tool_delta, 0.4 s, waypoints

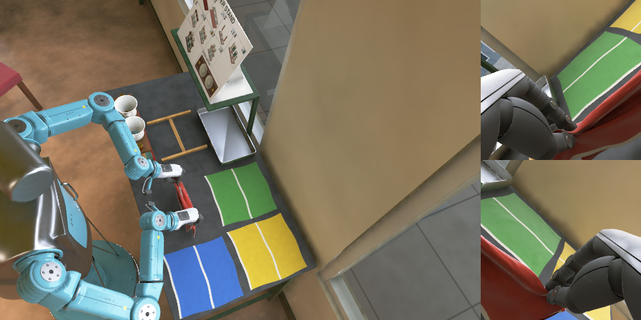R -40 1364 507, 18 98 7, 90 -19 38, 0, tips 13 42 124, 21 51 125, 4 54 124. L -113 1370 680, 16 99 7, -90 17 -39, 0, tips 12 -38 123, 22 -47 125, 4 -53 123. Base. Camera 1500, 9 86 50, 99 -10 0

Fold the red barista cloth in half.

R500501510508500500500t506531484i498480490m501493496 L500500514491500500500t506477490i497517492m501503498
